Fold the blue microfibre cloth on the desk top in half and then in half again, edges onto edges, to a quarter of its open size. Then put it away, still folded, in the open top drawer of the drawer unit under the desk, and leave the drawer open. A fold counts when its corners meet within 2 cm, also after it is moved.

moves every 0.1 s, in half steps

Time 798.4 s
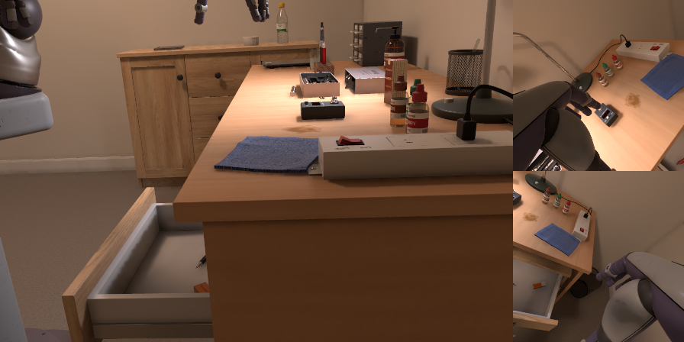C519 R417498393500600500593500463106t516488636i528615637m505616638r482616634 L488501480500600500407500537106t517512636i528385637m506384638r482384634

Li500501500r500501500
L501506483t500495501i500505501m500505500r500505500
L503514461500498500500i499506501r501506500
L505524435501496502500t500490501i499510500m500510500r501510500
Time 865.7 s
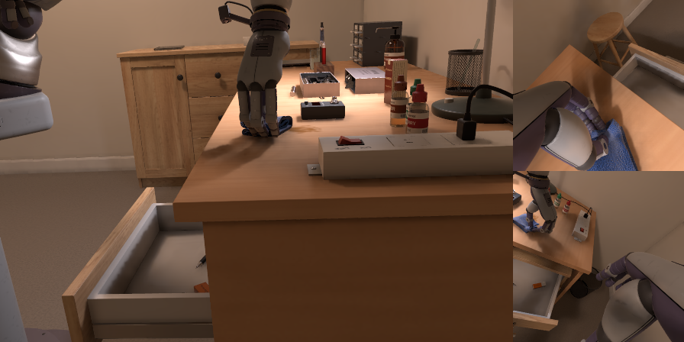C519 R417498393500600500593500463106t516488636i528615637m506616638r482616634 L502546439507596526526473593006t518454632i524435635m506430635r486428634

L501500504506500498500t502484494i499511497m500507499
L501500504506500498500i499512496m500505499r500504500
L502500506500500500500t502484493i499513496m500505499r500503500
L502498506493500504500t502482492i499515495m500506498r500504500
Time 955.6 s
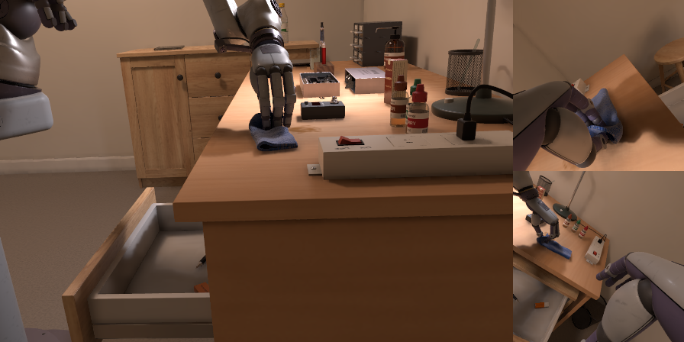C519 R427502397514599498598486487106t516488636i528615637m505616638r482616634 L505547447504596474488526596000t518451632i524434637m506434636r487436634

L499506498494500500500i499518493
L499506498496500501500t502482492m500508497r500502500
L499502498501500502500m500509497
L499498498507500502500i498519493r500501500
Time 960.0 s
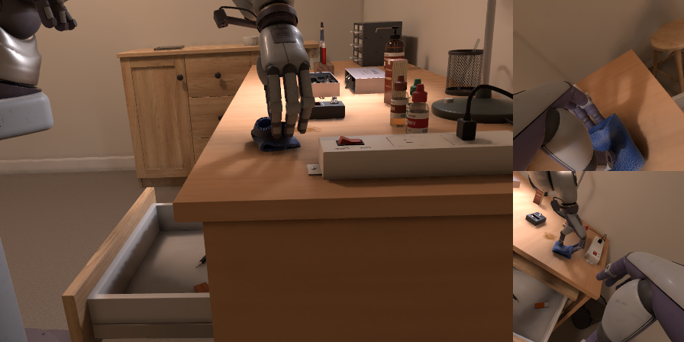C519 R427502397514599498598486487106t516488636i528615637m506616638r482616634 L508542422500600500486500599038t517476637i525422638m506421638r486421634

L500500497t500503500m500497500r500497500
L500500494
L501500492t500505500i500496500m500495500r500495500
L501500492t500502500i500498500m500498500r500498500
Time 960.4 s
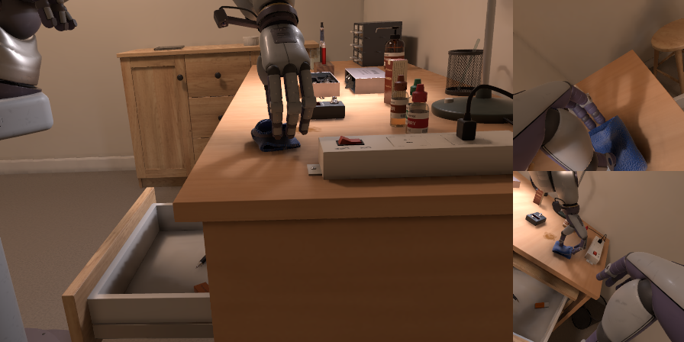C519 R427502397514599498598486487106t516488636i528615637m506616638r482616634 L509542421500600500485500599046t516480637i525417638m506417638r485416634

L499500493t500506500i501494500m500494500r499494500
L500500494t500502500i500498500m500498500r500498500
L502500493t500507500i501493500m500494500r499493500
L501498492
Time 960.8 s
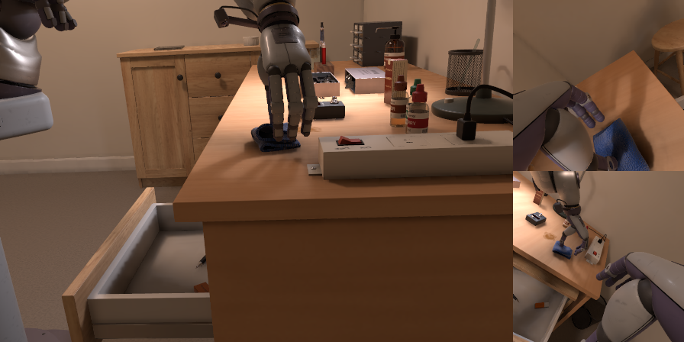C519 R427502397514599498598486487106t516488636i528615637m506616638r482616634 L509542420500600500486500599057t516485637i526412638m505412638r485411634

L500492494503500500500m500496500r500496500
L500486497506500500500i500499500
L501478502500500500500
L500474500492498499500t500502500i500498500m500498500r500498500
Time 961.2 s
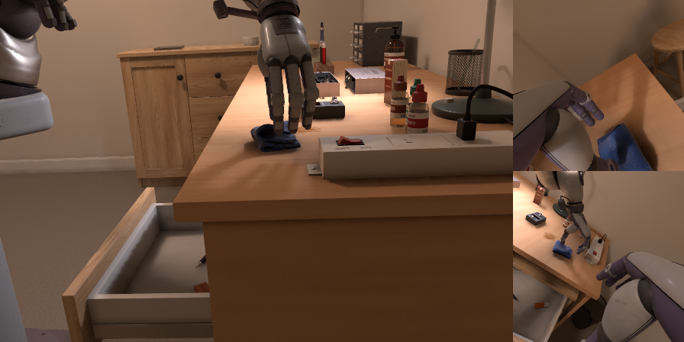C519 R427502397514599498598486487106t516488636i528615637m505616638r482616634 L509538419500600501485499599062t516488637i526410638m505409638r485409634

L506476485490486501500
L513478466493472501500t500502500i500498500m500498500r500498500
L513484460493466501500t500503500i500498500m500497500r500498500
L513490463493466501500i500498500r500498500
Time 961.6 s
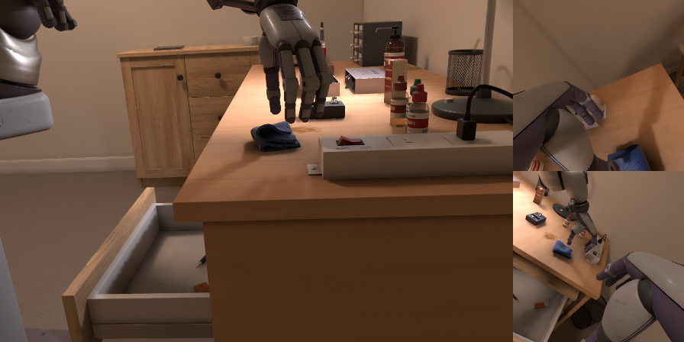C519 R427502397514599498598486487106t516488636i528615637m505616638r482616634 L511534412500600495466505594067t516491637i526407638m506406638r484406634

L514494467494466502500t500503500i500497500m500497500r500497500
L514494473494466502500r500497500
L513494481496464501500t500504500i500496500m500496500r500496500
L510492484496464501500t500503500i500498500m500498500r500498500
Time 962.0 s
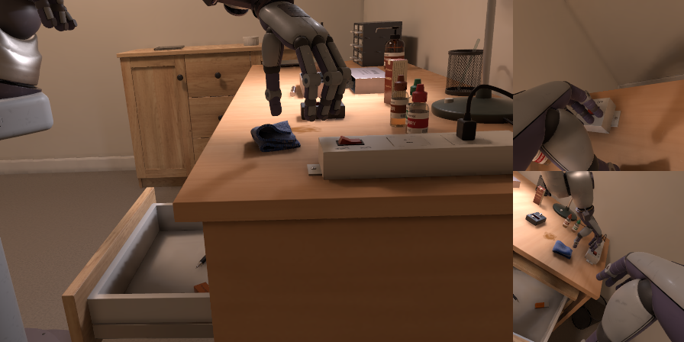C519 R427502397514599498598486487106t516488636i528615637m505616638r482616634 L514533407500600491442508581074t516494637i527403638m506403638r484402634

L511492488496464501500t500504500i500496500m500496500r500496500
L509494492497466503500r500498500
L506496498497466503500t500504500i500496500m500496500r500496500
L504496502500464503500
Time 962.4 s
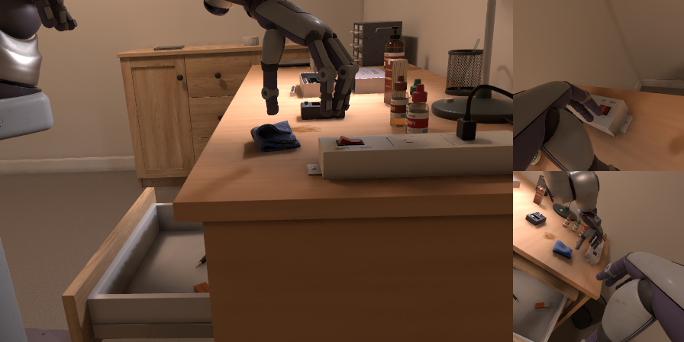C519 R427502397514599498598486487106t516488636i528615637m505616638r482616634 L516532405501599488422508562082t516498637i527400638m506399638r484399634

L504496507500464503500t500504500i500496500m500496500r500496500
L499498511501464502500
L497498515503464503500t500503500i500497500m500497500r500497500
L493498516503464503500
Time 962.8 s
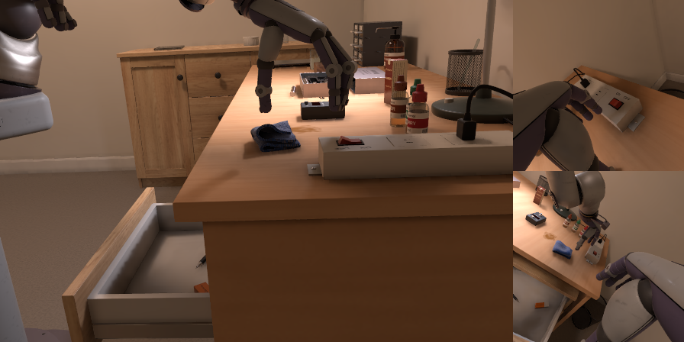C519 R427502397514599498598486487106t516488636i528615637m505616638r482616634 L516531408501599489408506538089t516502637i527396638m506396638r483395634

L491500523504466502500
L488500529504466502500
L485500531505464503500
L482500531507466502500
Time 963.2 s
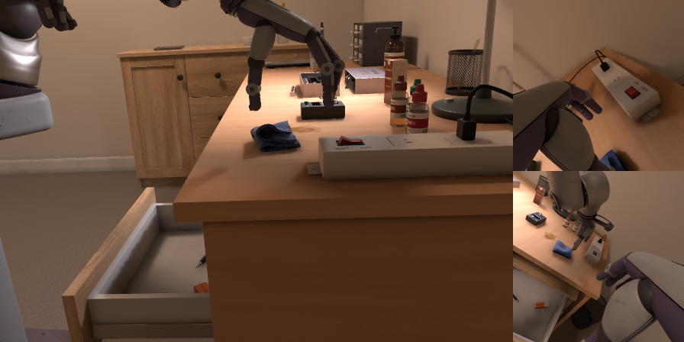C519 R427502397514599498598486487106t516488636i528615637m505616638r482616634 L513531415502600492401503512090t516502637i527396638m506395638r483395634

L478500536510466502500
L475500539510466502500
L476500533508472501500
L481500527507480502500
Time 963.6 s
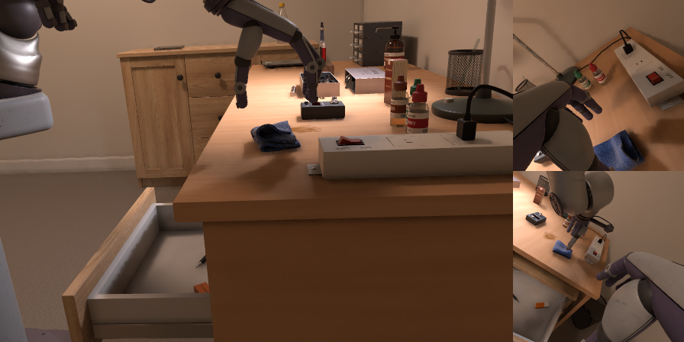C519 R427502397514599498598486487106t516488636i528615637m505616638r482616634 L508531423502600499401502489090t516502637i527396638m506395638r483395634

L489500515504488502500
hold
hold
hold
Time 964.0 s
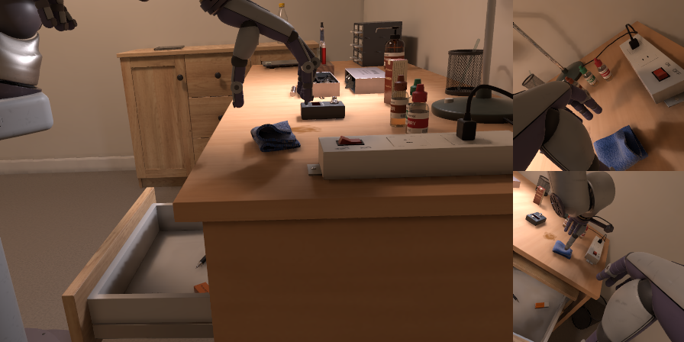C519 R427502397514599498598486487106t516488636i528615637m506616638r482616634 L507531424502600500401502485090t516502637i527396638m505395638r483395634

L500524500
L500546500
L502554499
L500552497
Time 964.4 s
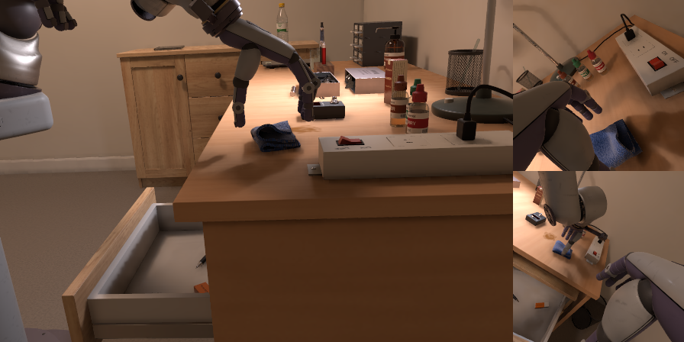C519 R427502397514599498598486487106t516488636i528615637m505616638r482616634 L507541424502600500401502485090t516502637i527396638m505395638r483395634

L500546500
L500532500
L500522500
L500512500
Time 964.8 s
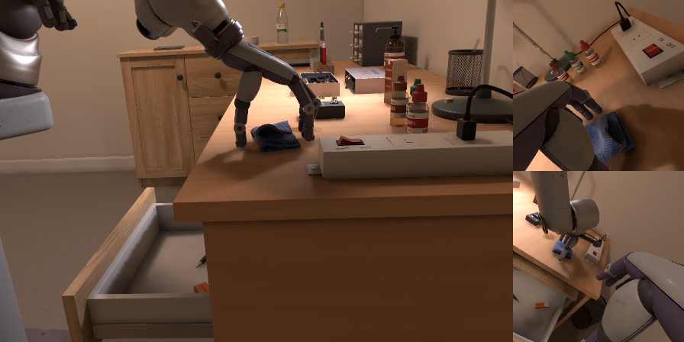C519 R427502397514599498598486487106t516488636i528615637m505616638r482616634 L507547424502600500401502485090t516502637i527396638m505395638r483395634

L500506500
hold
hold
Lt501498500i500504500m500503500r500503500
Lt501493500i499509500m500509500r501508500
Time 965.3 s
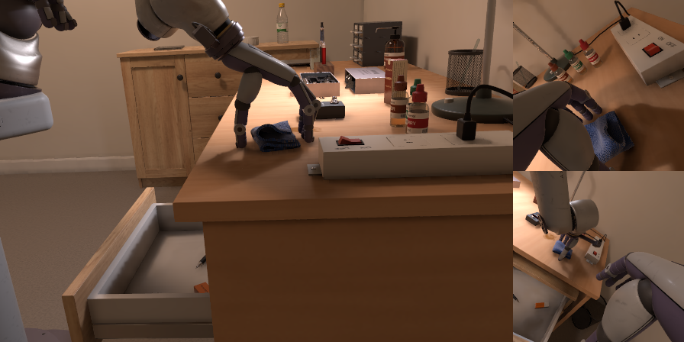C519 R427502397514599498598486487106t516488636i528615637m505616638r482616634 L507547424501600500401501485089t516502637i527398638m506397638r483396634

Lt500489500i499513500m500512500r501512500
Lt500488500i499513500m500512500r501512500
Lt500488500i499512500m500512500r501512500
Lt500488500i499512500m500512500r501512500
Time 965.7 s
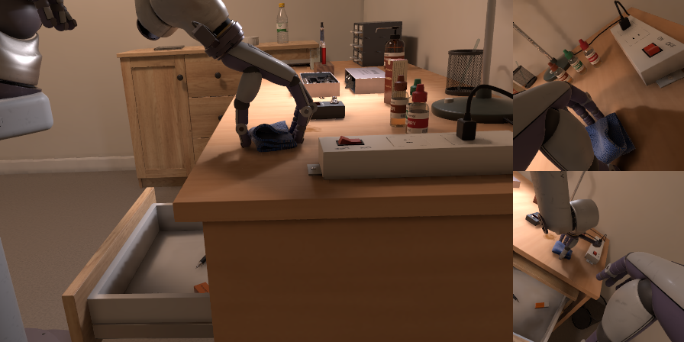C519 R427502397514599498598486487106t516488636i528615637m506616638r482616634 L507547424501600500401501485064t516493637i526414638m505412638r485411634

Lt500488500i499512500m500512500r501512500
Lt500488500i499512500m500512500r501512500
Lt501488500i499512500m500512500r501512500
Lt501488500i499510500m500512500r501512500
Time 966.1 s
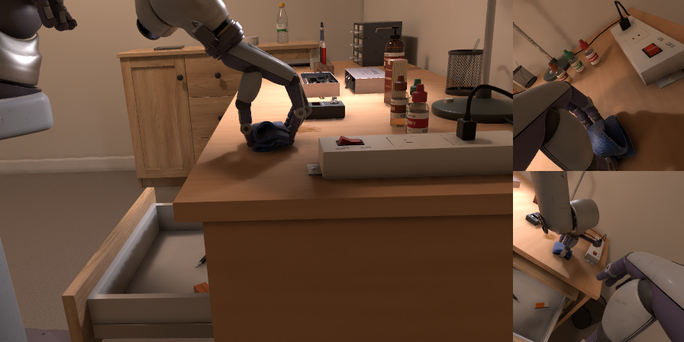C519 R427502397514599498598486487106t516488636i528615637m506616638r482616634 L507547423501600500401501485039t516483637i524429638m506427638r486427634

Lt501488500i500505500m500505500r501506500
Lt500488500i500503500m500504500r500504500
Lt500487500
Lt500492500m500501500r500502500
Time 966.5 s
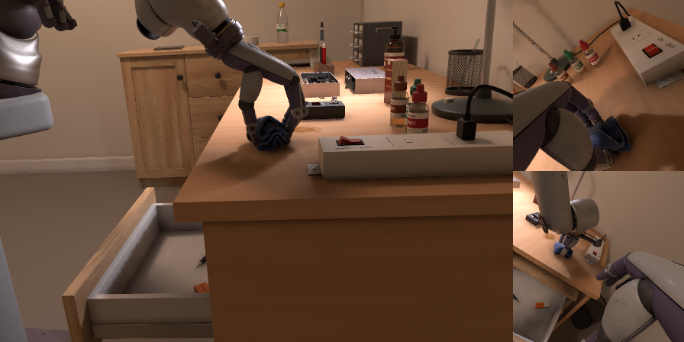C519 R427502397514599498598486487106t516488636i528615637m505616638r482616634 L507547423501600500401501485024t516473638i524433638m505433638r487432634

Lt500495499i500504500m500503500r501507500
Lt500496499i500505500m500504500r501509500
hold
Lt500495499i500503499m500503499r500505499
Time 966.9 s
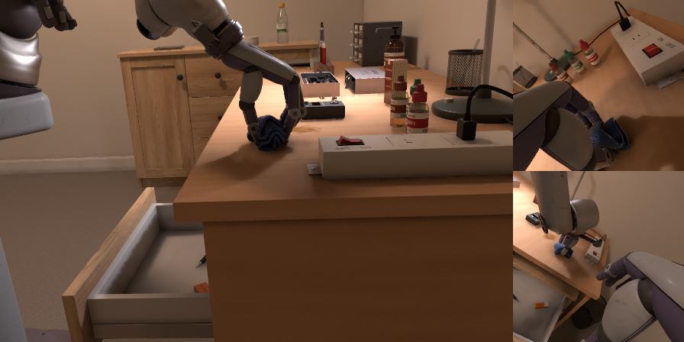C519 R427502397514599498598486487106t516488636i528615637m506616638r482616634 L507547423501600500401501485019t516472637i523437638m506436638r487441634

Li500503499
hold
Lm500501500r500501500
L500500500t500495499i500499500m500499500r500497500
L500494500i500496500m500496500r499492500
L500484500t500495500i501494500m500495500r499489500
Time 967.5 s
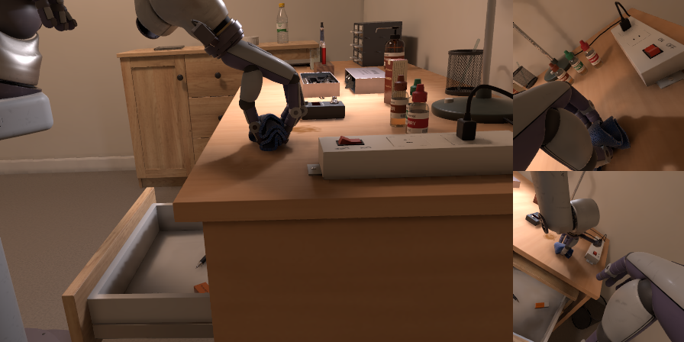C519 R427502397514599498598486487106t516488636i528615637m505616638r482616634 L507546424501600500401501485018t516469636i524435638m506434638r487437634

L500474500i500495500m500496500
L500468500i500496500
L500462500t500498500
L500464500i500501500
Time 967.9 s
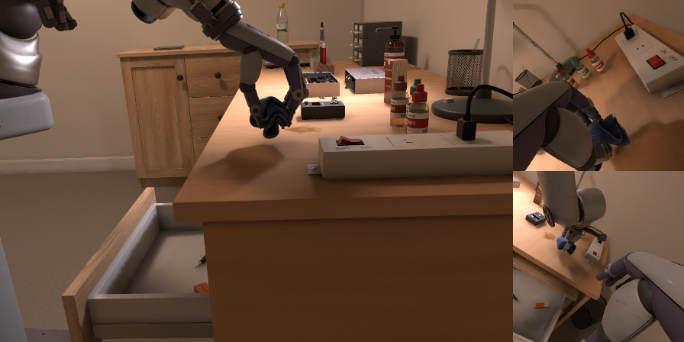C519 R427502397514599498598486487106t516488636i528615637m505616638r482616634 L507539424502600500401502486019t516466637i524430638m506431638r487431634

L500468500i500501500
L500482500
hold
hold
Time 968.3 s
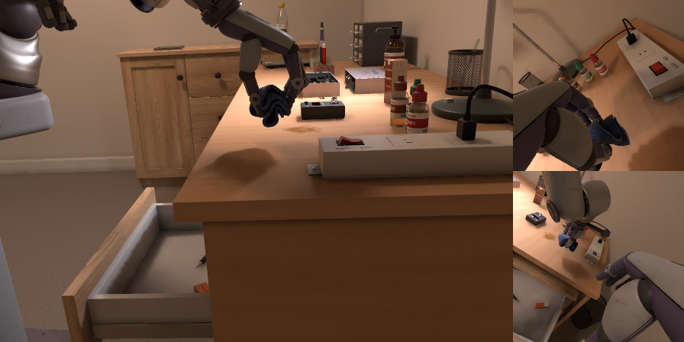C519 R427502397514599498598486487106t516488636i528615637m505616638r482616634 L507536424502600500401502485018t516466637i524431638m506431638r487431634

R495492494500504500500 L490498501501502502500t501499500
R484492493501510504500 L477498501500506503500
R476494494502510509500 L472496500500508503500
R476496497501510510500 L473498499500506503500t500499500i500501500
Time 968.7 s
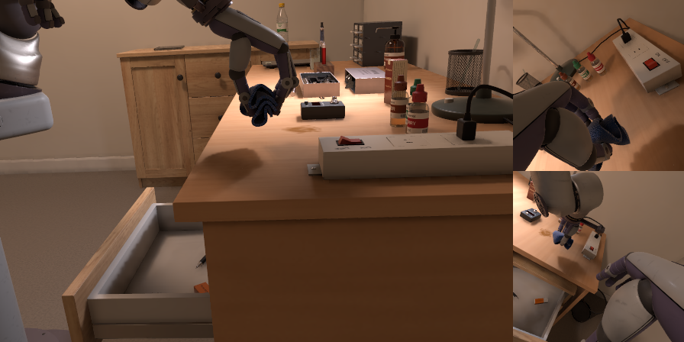C519 R423500395511599498598489481106t516488636i528615637m506616638r482616634 L502535424500600500401500489018t517466637i524431638m505431638r487431634

R467492491501514510500 L455496496500510506500
R453488487503522513500 L425496498499518511500
R449486486504524515500 L405496499500522513500
R458490491503518513500 L402498499500524513500
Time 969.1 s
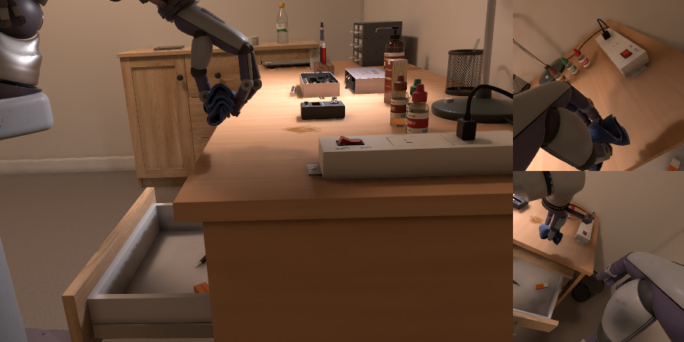C519 R413498393502600500594498467106t516488636i528615637m505616638r482616634 L485534423493600500400493503018t517465637i524431638m506431638r487431634

R472492492501512507500 L404504498500524513500
R487496498 L405514496502522514500
L411530497502520514500
L419550497502520512500t499500499
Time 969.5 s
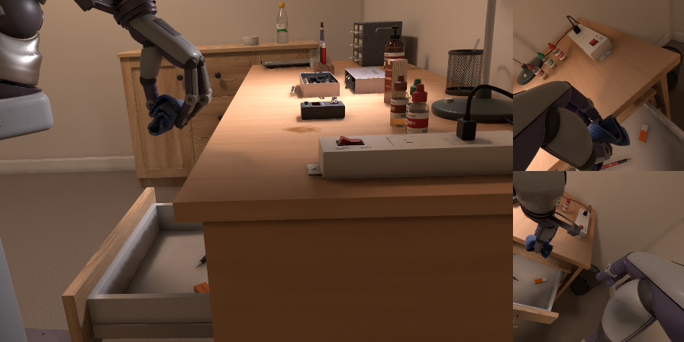C519 R411497392500600500593500463106t516488636i528615637m505616638r482616634 L464539423484599503403484519018t517465637i524431638m505431638r487431634

L431568498502518509500
L449578499501512507500
L470588499500506506500
L490596501500502503500
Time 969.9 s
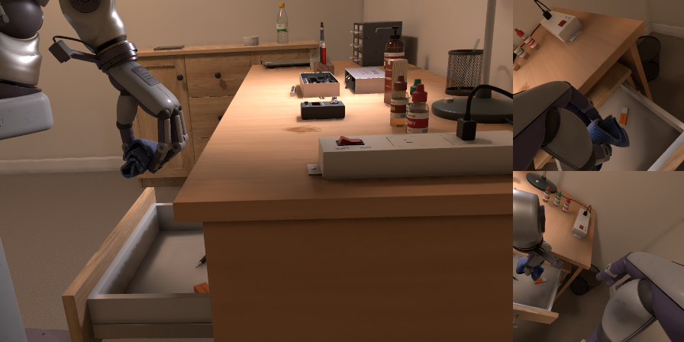C519 R411497392500600500593500463106t516488636i528615637m506616638r482616634 L455557422480598506406479527018t516466636i524431638m506431638r487431634

L500598500
L504598499
L506598498
L506598500t500499501
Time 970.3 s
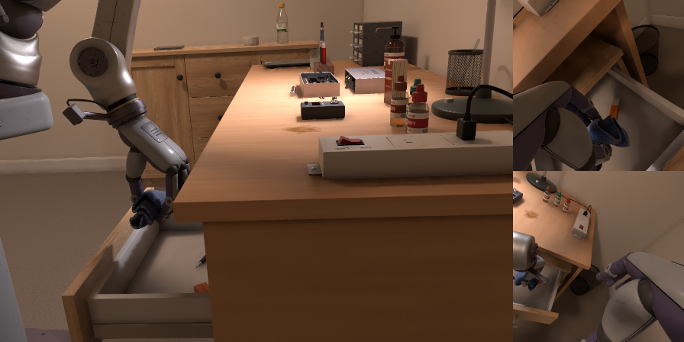C519 R411497392500600500593500463106t516488636i528615637m506616638r482616634 L455579422480598506406479527018t516466636i524431638m506431638r487431634

L506582500
L506560500
L504534499
L503512500
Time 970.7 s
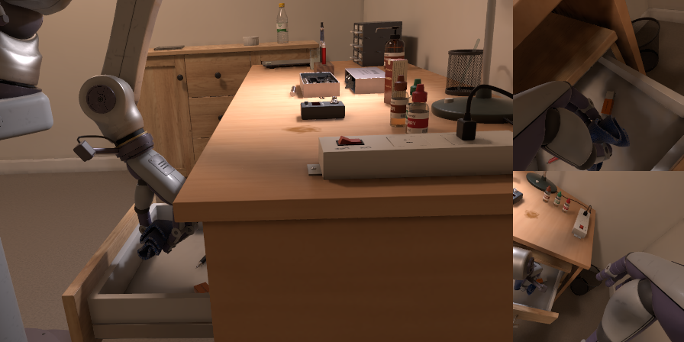C519 R411497392500600500593500463106t516488636i528615637m505616638r482616634 L457590422480598506406479527018t516465637i524431638m505431638r487431634

hold
Lt500500499
L500500500
L500516500
L500540500
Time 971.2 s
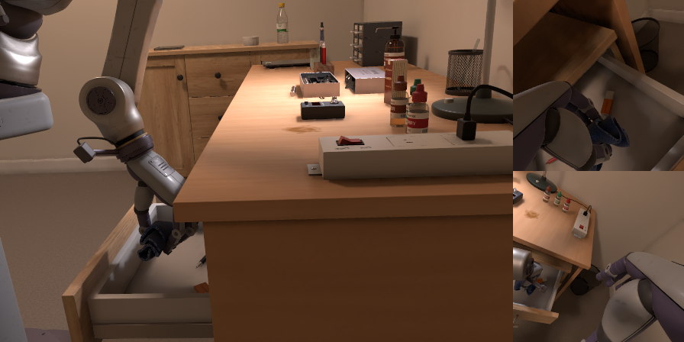C519 R411497392500600500593500463106t516488636i528615637m506616638r482616634 L457592422480598506406479527018t516466637i524431638m506431638r487431634

L500554500
L500558500
L500552500
L500540500
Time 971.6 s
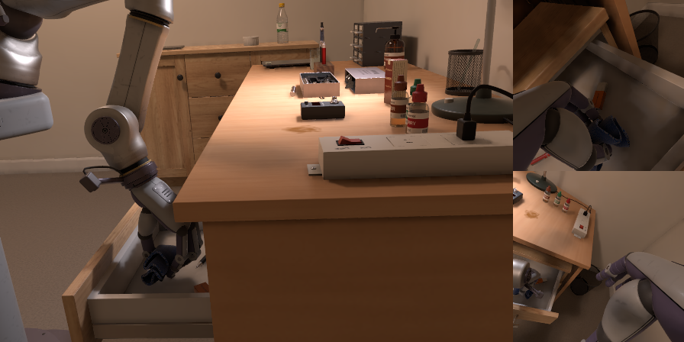C519 R411497392500600500593500463106t516488636i528615637m505616638r482616634 L457604422480598506406479527018t516466636i524431638m506431638r487431634

L500526500
L498516501
L500508500t501500500
hold
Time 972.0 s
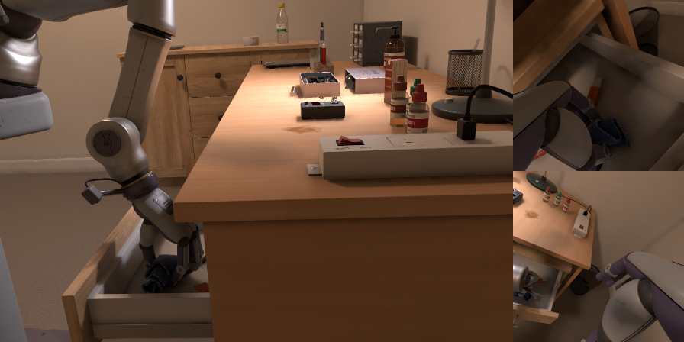C519 R411497392500600500593500463106t516488636i528615637m506616638r482616634 L457607422480598506406480527018t517466637i524432638m505432637r487431634

Li500499500
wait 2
L498504501t500499501
L498508501i500498501m500499501
hold
Lt500498500
Li500496501
Lt499498499m500497501
Lt499497499m500498501r500501500
L497504500t499503499i501490501m500492501r500496500
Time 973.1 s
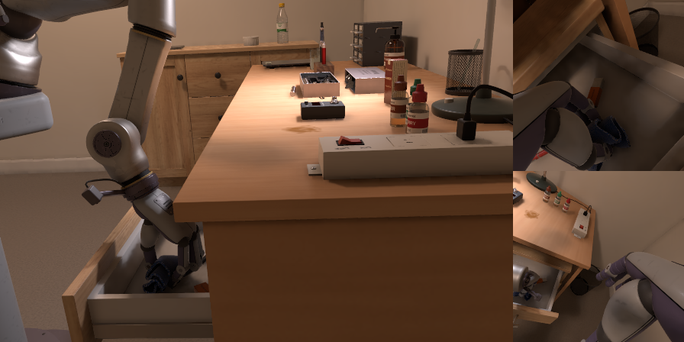C519 R411497392500600500593500463106t516488636i528615637m506616638r482616634 L457608422481598505406480527017t516466637i524433637m505432637r487431634

L497496500t500502499r500497500
L498492501t500505499i501488501m500490501r500495500
L500492500t500505500i501491500m500493501r500496500
L500494500t500506501i500497500m500497500r500495500
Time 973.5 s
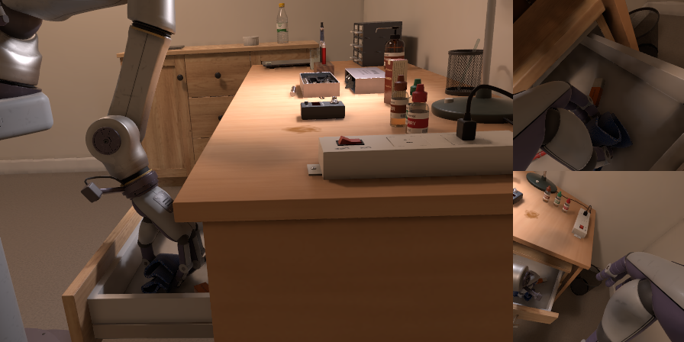C519 R411497392500600500593500463106t516488636i528615637m505616638r482616634 L457606422480598506406479527032t516470636i525421638m505422638r486426634

L500496500t500505501m500498500r500495500
L500496500t500506500i500499500m500497499r499494500
L500496500t500510500i501493500m500492500r499490500
Lt500515500i501488500m500487500r499487500
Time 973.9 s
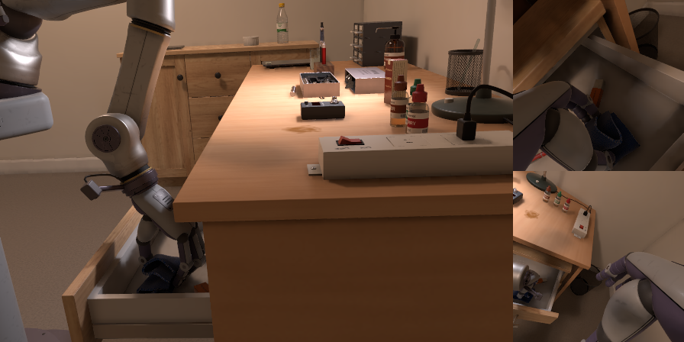C519 R411497392500600500593500463106t516488636i528615637m506616638r482616634 L457605422480598506406479527043t516478637i525418638m505418638r485418634

Lt500516500i501486500m500485500r499485500
hold
hold
hold
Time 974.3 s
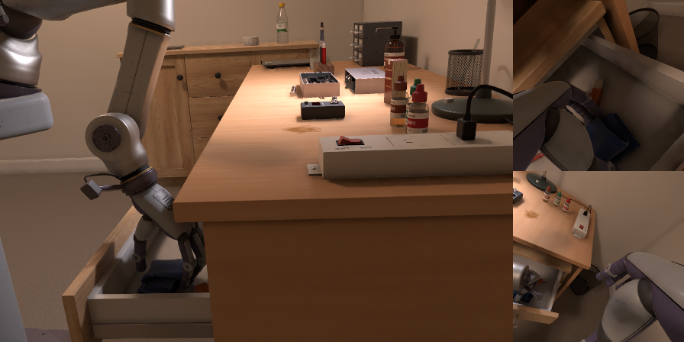C519 R411497392500600500593500463106t516488636i528615637m506616638r482616634 L457605422480598506406479527073t516493637i527404638m506403638r484403634

hold
L500496500
L500492500
L500478500
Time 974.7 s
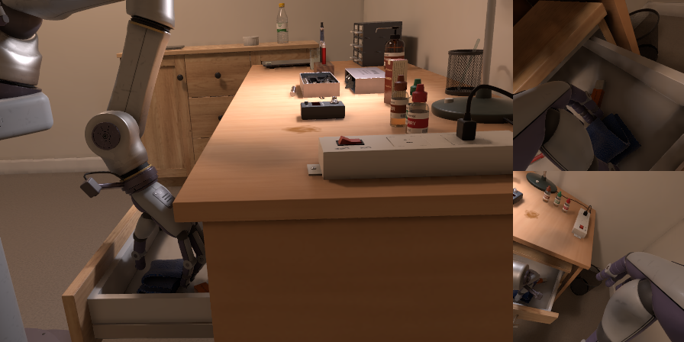C519 R411497392500600500593500463106t516488636i528615637m506616638r482616634 L457604422480598506406479527073t516494637i527404638m505403638r484403634

L500462500
L497444500
L492426499
L490440501
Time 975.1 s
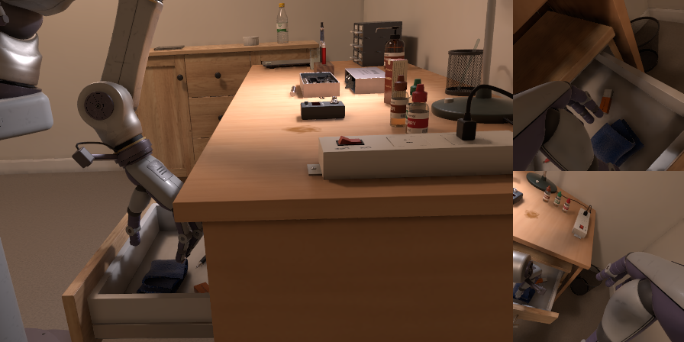C519 R411497392500600500593500463106t516488636i528615637m506616638r482616634 L456591422481598505406480527073t516494637i527404638m505403638r484403634

L496474501
hold
hold
L509506495505508496500t501497500i500501500m500503500r500503500
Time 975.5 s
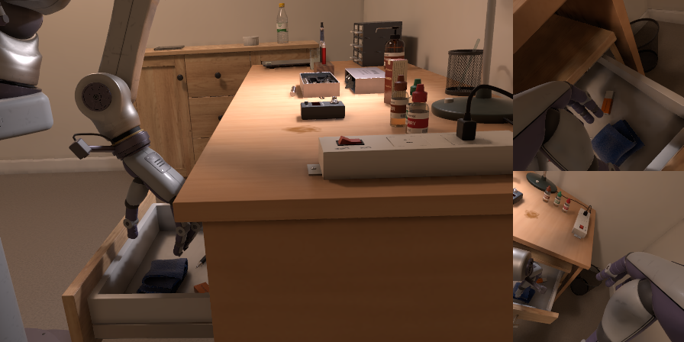C519 R411497392500600500593500463106t516488636i528615637m506616638r482616634 L455589422480598506406480527073t516494637i527404638m506403638r484403634

L519510492508516491500t501495500i499506500m500505500r500505500
L522514489509518489500i499508500m500505500
L522516489507518489500t500494500i500505500m500507500r501507500
L518518493504514489500t500491500i500504500
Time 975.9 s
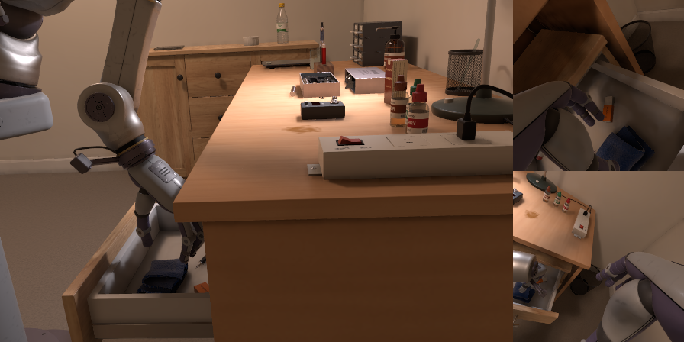C519 R411497392500600500593500463106t516488636i528615637m506616638r482616634 L461593420490598514409485539060t517487637i526411638m505410638r485410634

L512520495502510487500t500494500i500505500m500507500r501507500
L504522499498504488500t500491500m500505500
L500524500497502490500t500495500i499506500m500505500r500505500
L498528501495500491500i499506500m500505500r500505500
